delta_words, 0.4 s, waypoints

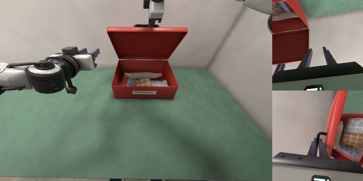R 74 119 572, 2 70 71, -2 71 -70, 12. L -208 189 439, 2 17 99, -100 0 2, 48. Base. Head 0 46. Camera 1280, 0 72 70, 100 0 0

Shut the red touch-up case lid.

R left 1 down 10 near 19 tipnear 1 close 3 L left 37 down 8 near 37 tipnear 9 tipleft 1 open 5 B499500500
